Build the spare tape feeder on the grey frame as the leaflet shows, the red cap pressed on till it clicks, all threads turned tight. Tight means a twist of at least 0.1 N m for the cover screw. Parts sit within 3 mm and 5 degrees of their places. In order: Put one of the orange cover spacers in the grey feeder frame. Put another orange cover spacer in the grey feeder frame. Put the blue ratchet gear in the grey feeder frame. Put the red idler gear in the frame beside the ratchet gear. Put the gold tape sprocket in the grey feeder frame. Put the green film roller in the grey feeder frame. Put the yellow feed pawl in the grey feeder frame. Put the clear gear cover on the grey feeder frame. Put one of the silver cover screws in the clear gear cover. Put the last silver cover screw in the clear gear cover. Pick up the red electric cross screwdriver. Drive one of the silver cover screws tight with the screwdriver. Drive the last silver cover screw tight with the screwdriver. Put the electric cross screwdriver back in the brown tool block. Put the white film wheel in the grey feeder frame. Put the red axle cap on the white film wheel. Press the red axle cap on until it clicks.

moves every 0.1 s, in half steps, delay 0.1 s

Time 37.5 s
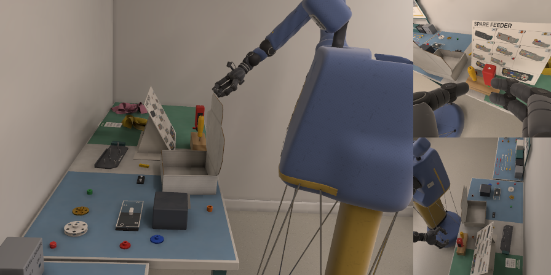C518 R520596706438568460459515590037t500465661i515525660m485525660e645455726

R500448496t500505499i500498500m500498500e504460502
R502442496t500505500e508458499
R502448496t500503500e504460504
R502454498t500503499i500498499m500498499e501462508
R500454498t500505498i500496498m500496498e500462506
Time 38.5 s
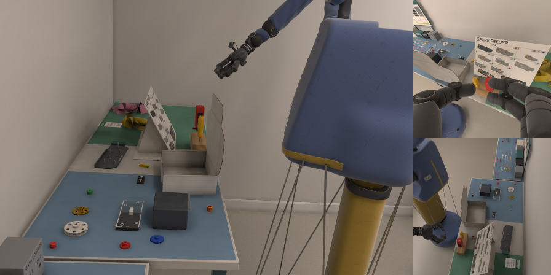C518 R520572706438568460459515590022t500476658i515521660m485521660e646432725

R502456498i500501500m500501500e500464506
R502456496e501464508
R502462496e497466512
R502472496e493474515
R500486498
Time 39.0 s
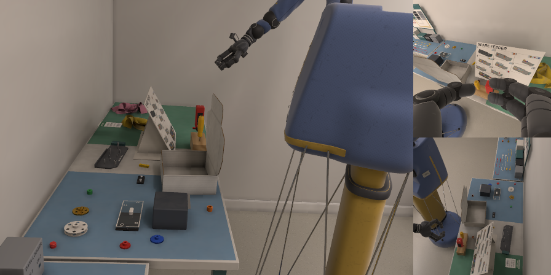C518 R520562706438568460459515590023t500476659i515522660m485522660e646421726

hold
R502496496
hold
hold
hold
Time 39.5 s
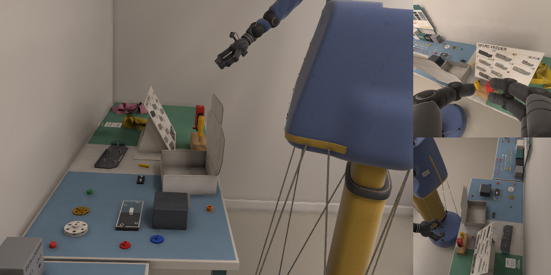C518 R520562706438568460459515590023t500476659i515522660m485522660e645419726

hold
hold
R502496500
R502496502500502500500
R502494502
R504494502498502502500
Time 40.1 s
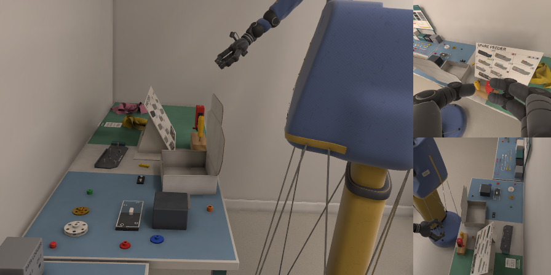C518 R520561706438568460459515590023t500476659i515522660m485522660e645419726

R504494504498504502500e519514513
R504496506e519516513
R504494506498504500500e519514511
R503494508498506502500e521514510
R503492508498506502500e521514510
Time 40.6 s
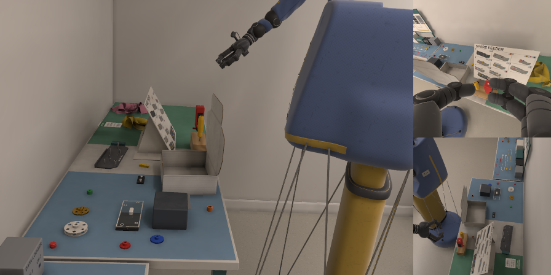C518 R521561709435566462463517591023t500476659i515522660m485522660e650422728

R505494510498506502500e523516512
R507494512498506502500e527518512
R507494512496506502500e529520512
R507494512496508500500e529522512
R505494514496508500500e531524514
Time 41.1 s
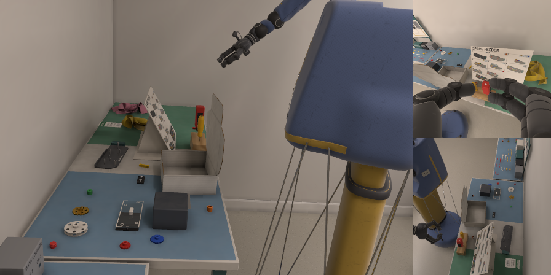C518 R522560713432564463468519593023t500476659i515522660m485522660e657425730

R505494514496508502500e531526514
R507494514496508502500e533526514
R507494514494508502500e533528514
R507496514494510502500e535532515
R507498516494510502500e535534515
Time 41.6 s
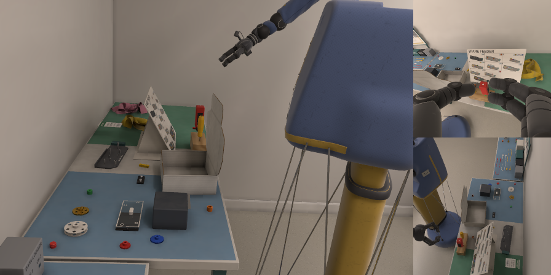C518 R523559717429561465474523594023t500476659i515522660m485522660e663430732

R507496516494510502500e535534515
R507498514492508503500e535536517
R505498512492508503500e535540517
R505500512492510503500e535542517
R505500514492510503500e535542515
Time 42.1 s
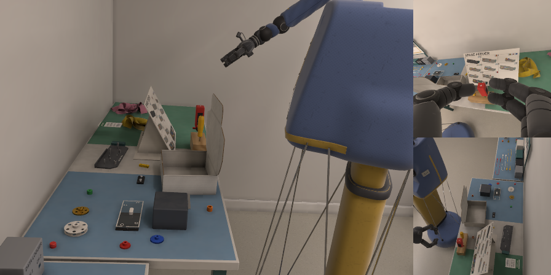C518 R524559722425557467481528594023t500476659i515522660m485522660e672438735

R505502512492510503500e535544517
R503502510490510503500e535548517
R503504508490510503500e533550518
R503506508490510503500e531548516
R500504506490508503500e529552518
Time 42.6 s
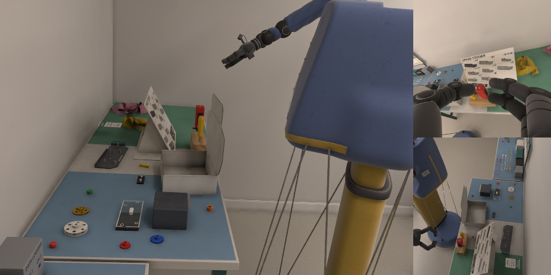C518 R525561726420552470489537592023t500476659i515522660m485522660e683451740

R498506504488508503500e527556518
R496508502488508503500e526560520
R496510500488508501500e523558518
R494508500488508501500e521558518
R492510499488506501500e517558519
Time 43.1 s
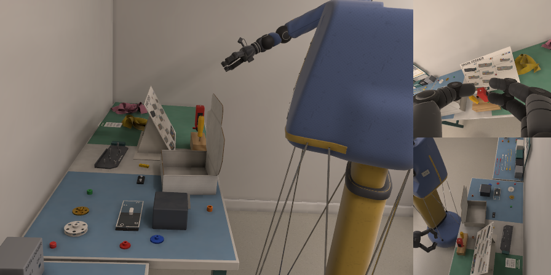C518 R524563727417547470494546588023t500476659i515522660m485522660e688463744

R490510495486506503500e513558519
R487510493486506503500e511558517
R485512491486506501500e509564519
R483512487486504501500e505564520
R481510485486504501500e503562520
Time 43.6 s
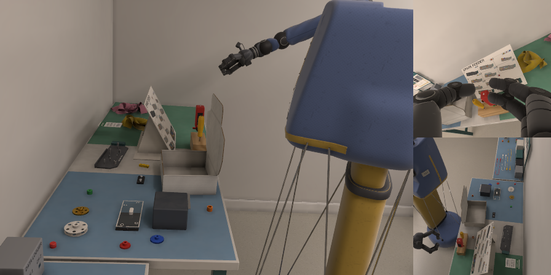C518 R521567727415542469498557582023t500476659i515522660m485522660e692479748

R479512482486504501500e497560518
R476510478486502501500e491560519
R474512476486502499500e487560519
R472510474488502499500e485558519
R470510470488500499500e479560520
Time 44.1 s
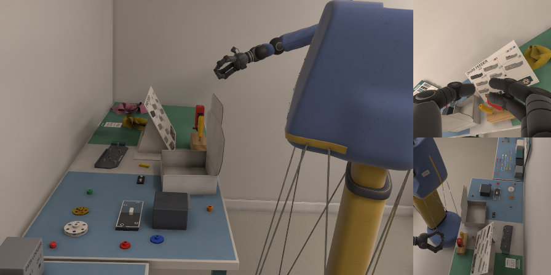C518 R513571722414537465500568573023t500476659i515522660m485522660e689498755

R468508468486498499500e475558520
R465506466486498499500e473554520
R465506464488498499500e469552518
R465506460488498499500e469550518
R463504457488498499500
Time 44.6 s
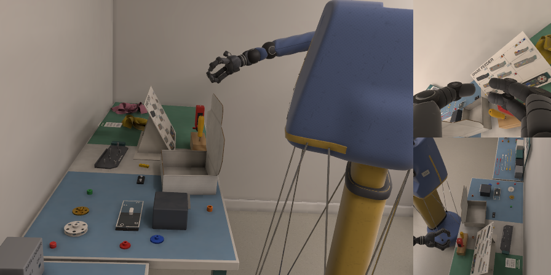C518 R504573713415533459499577564023t500476659i515522660m485522660e681513760

R461500455490496497500
R460502453490496497500
R460498451490494497500
R462498449492494497500
R460496445492494497500
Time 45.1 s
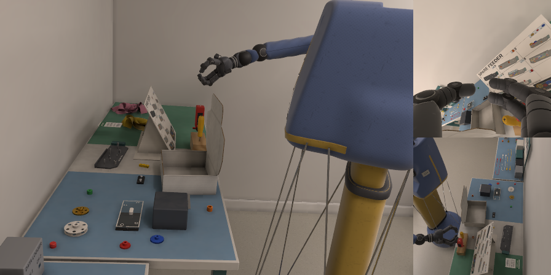C518 R494574703417531453498582557023t500476659i515522660m485522660e671522764

R460496443492494497500
R460492443494492496500
R462492443496492494500e439510515
R464490443496492494500e431490513
R461488435496492494500e425486514
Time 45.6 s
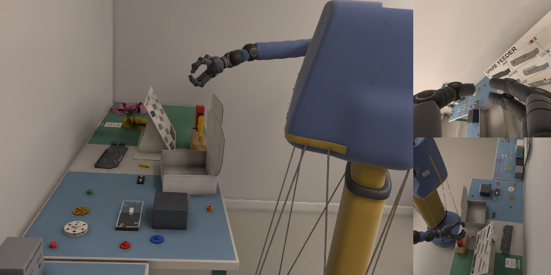C518 R484574690421531446498586552023t500476659i515522660m485522660e655531768

R452486419495490492500e407490515
R447488414497488490500e397490514
R452488419499488490500e402492509
R463488431501490492500e422490506
R471486438504492494500e432484503
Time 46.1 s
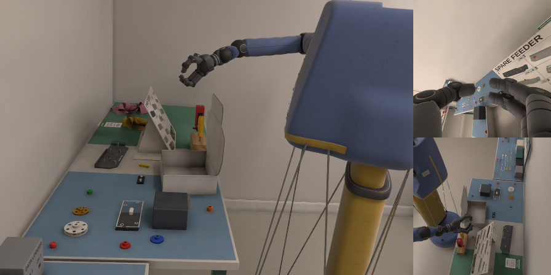C518 R474572674428534439499587549023t500476659i515522660m485522660e636530771

R476486444504492494500e434480501
R478486444504492494500e432474499
R476486444506492494500
R476488446506494494500e436468497
R478490449508494493500e439464492
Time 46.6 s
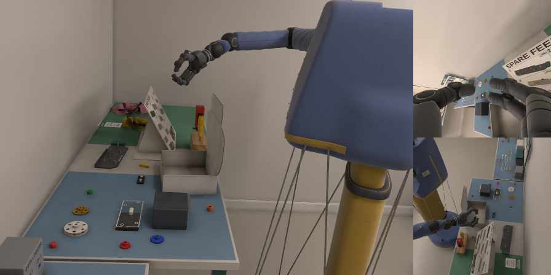C518 R467569659435540436501585552023t500476659i515522660m485522660e617524771

R482488453508494493500
R484488453510494493500e443462490
R485488455510496493500e443450488
R485488459512496493500e445444486
R485490461512496493500e447446484
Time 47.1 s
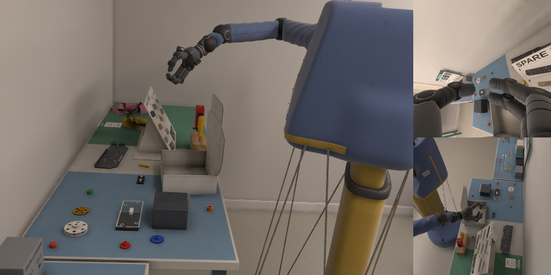C518 R462567648440548436503581558023t500476659i515522660m485522660e600514769

R485490465512496493500e451450484
R488490469514498495500e454446481
R490490473514498495500e458444479
R490490477514498495500e460442477
R488490479514500495500e462442477
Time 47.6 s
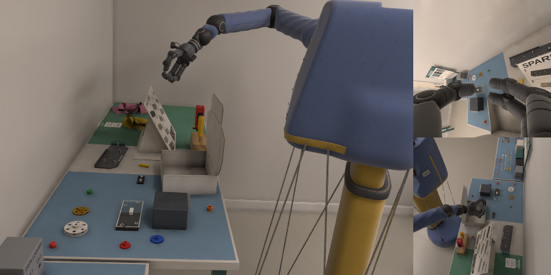C518 R459566641445558440505574567023t500476659i515522660m485522660e586499764

R489490481516500495500e464438475
R491490485516500495500e468438472
R491488489516502497500e474442474
R493488490516502497500e476442474
R493488492516502497500e476442470
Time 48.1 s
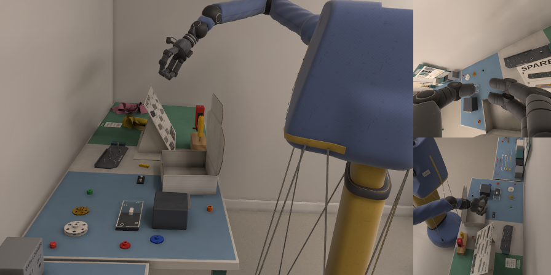C518 R455564637447568449509564576023t500476659i515522660m485522660e575479755

R492488497516502497500e480440469
R490488499516504499500e482442469
R490486503516504499500e486442469
R492484505516504499500e487444467
R492484507514504499500e489446467
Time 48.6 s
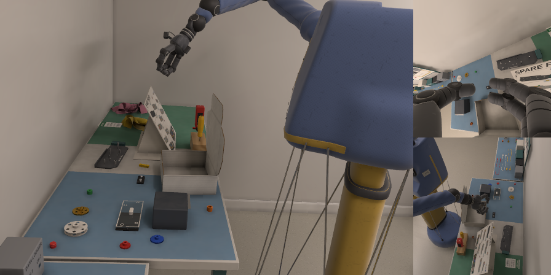C518 R453562638447574459512554583023t500476659i515522660m485522660e571466747

R493484509514506499500e491446467
R493482511516506499500e491448467
R493482509516506501500e493450466
R493480511514506501500e495452466
R495480512514506501500e497454466
